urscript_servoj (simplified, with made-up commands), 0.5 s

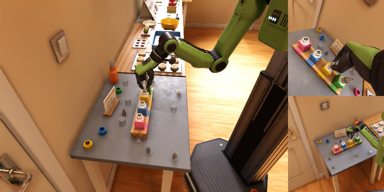R joints 12 5 112 -87 8, 525 -189 136, 0 0 -100, 99 -12 0, 3, tips 16 33 124, 17 57 126, 7 45 62, -11 43 56. Torso joints 803. Base. Camera 698 462 657, -19 -73 -65, -96 27 -2
servoj([0.2017, 0.0813, 1.9528, -1.5144, 0.1359])
rq_move(247)
set_thumb([0.016, 0.033, 0.124])
set_index([0.017, 0.057, 0.126])
set_middle([0.007, 0.045, 0.062])
set_ring([-0.011, 0.043, 0.056])
set_torso([0.803])
set_base([0.000, 0.000, 0.0000])

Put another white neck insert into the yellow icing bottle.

servoj([0.1914, 0.0856, 1.9310, -1.4818, 0.1383])
rq_move(255)
set_thumb([0.018, 0.047, 0.120])
set_index([0.019, 0.042, 0.120])
set_base([0.000, 0.000, 0.0002])
